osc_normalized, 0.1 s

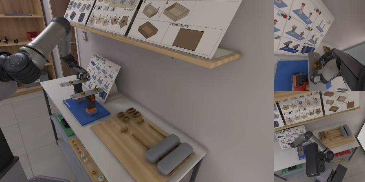R 511 -188 170, 1 0 -100, 2 -100 0, 19, tips 14 17 91, 14 61 92, 5 37 55, -9 34 49. Base. Camera -466 -669 655, 88 9 -47, 13 -99 5

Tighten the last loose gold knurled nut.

[0.002, -0.004, -0.001, 0.003, -0.001, 0.348, 0.54, 0.000, 0.000, 0.000, 0.000, 0.000, 0.000, 0.000, -0.002, 0.010, 0.006, -0.001, 0.018, 0.000, 0.000, 0.000]
